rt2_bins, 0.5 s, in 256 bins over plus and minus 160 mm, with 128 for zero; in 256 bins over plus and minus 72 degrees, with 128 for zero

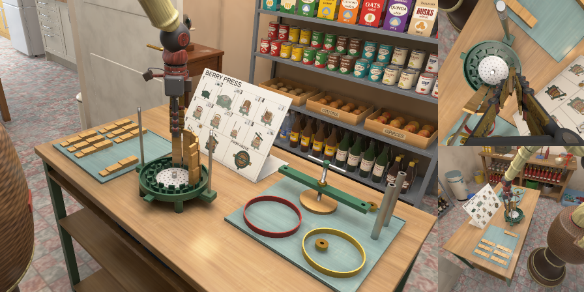R 613 175 187, 0 0 -100, 43 90 -1, 19. Base. Camera 314 -773 678, 37 79 -48, 91 -40 4

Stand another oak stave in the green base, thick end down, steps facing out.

0 127 130 150 128 128 128 170 128 128 128
